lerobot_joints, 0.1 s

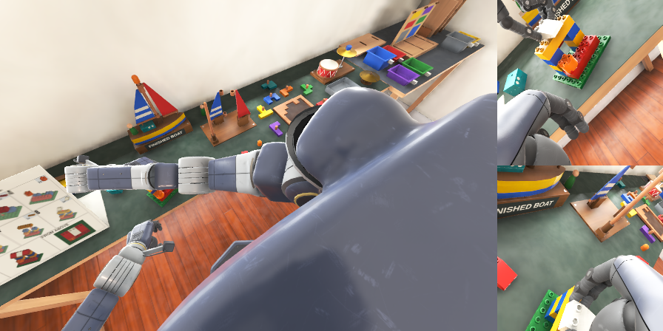R joints -26 58 -32 28 -6 -102 120, 562 -20 105, 3 -2 -100, 16 -99 2, 25, tips 13 26 124, 24 65 125, 8 66 124, -10 42 56, -22 41 51. L joints 66 48 -128 107 7 -49 53, 377 99 45, 1 0 -100, -91 42 0, 42, tips 15 -18 124, 24 -75 125, 6 -76 125, -10 -41 66, -21 -39 60. Torso joints 630. Base. Camera 73 -48 725, 34 -37 -86, -73 -68 0
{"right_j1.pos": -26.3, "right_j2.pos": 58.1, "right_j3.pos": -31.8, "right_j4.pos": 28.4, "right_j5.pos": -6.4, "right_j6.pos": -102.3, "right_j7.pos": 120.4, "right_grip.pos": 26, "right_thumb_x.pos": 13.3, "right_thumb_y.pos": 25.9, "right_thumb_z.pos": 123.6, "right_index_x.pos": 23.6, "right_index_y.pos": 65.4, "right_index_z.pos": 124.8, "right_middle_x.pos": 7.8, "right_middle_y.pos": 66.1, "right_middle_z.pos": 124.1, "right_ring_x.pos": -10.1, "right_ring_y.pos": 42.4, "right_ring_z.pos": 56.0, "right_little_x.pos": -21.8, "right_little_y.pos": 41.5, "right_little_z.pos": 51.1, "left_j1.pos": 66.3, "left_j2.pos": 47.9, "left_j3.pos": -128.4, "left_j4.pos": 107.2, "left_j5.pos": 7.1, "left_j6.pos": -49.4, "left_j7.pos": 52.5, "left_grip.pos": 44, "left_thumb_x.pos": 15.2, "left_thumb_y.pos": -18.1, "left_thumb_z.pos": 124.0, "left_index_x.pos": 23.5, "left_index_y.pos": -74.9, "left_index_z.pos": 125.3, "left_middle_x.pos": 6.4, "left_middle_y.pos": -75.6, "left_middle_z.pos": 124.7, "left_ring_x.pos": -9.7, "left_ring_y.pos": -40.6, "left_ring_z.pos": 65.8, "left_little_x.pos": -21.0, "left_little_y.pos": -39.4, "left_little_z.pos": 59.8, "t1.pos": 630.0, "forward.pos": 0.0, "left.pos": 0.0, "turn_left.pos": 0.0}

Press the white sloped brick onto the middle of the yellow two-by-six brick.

{"right_j1.pos": -26.6, "right_j2.pos": 58.0, "right_j3.pos": -31.6, "right_j4.pos": 26.6, "right_j5.pos": -5.9, "right_j6.pos": -100.9, "right_j7.pos": 120.4, "right_grip.pos": 10, "right_thumb_x.pos": 19.7, "right_thumb_y.pos": 65.8, "right_thumb_z.pos": 105.7, "right_index_x.pos": 21.0, "right_index_y.pos": 46.3, "right_index_z.pos": 118.5, "right_middle_x.pos": 5.6, "right_middle_y.pos": 45.8, "right_middle_z.pos": 115.7, "right_ring_x.pos": -10.6, "right_ring_y.pos": 42.0, "right_ring_z.pos": 56.5, "right_little_x.pos": -21.4, "right_little_y.pos": 41.5, "right_little_z.pos": 51.1, "left_j1.pos": 66.0, "left_j2.pos": 48.0, "left_j3.pos": -128.0, "left_j4.pos": 107.1, "left_j5.pos": 7.6, "left_j6.pos": -49.4, "left_j7.pos": 52.3, "left_grip.pos": 44, "left_thumb_x.pos": 15.3, "left_thumb_y.pos": -18.2, "left_thumb_z.pos": 124.0, "left_index_x.pos": 23.4, "left_index_y.pos": -75.2, "left_index_z.pos": 125.3, "left_middle_x.pos": 6.5, "left_middle_y.pos": -76.1, "left_middle_z.pos": 124.7, "left_ring_x.pos": -9.7, "left_ring_y.pos": -40.6, "left_ring_z.pos": 65.6, "left_little_x.pos": -21.7, "left_little_y.pos": -39.5, "left_little_z.pos": 59.4, "t1.pos": 628.9, "forward.pos": 0.0, "left.pos": 0.1, "turn_left.pos": 0.0}
